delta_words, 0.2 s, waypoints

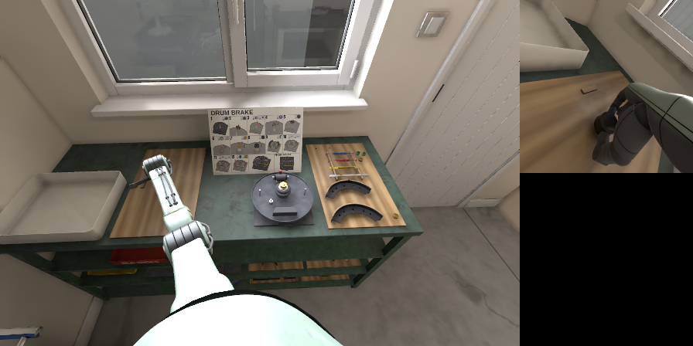R -429 781 627, 0 100 0, -49 0 87, 23, tips 23 27 129, 22 85 130, 8 54 76, -14 52 68. Base. Head -14 48. Camera 804, 0 74 67, 100 0 0

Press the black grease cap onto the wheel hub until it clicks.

R right 8 up 26 near 1 tipaway 0 close 15t500514496i502486495m500500500r500501500 B500500500
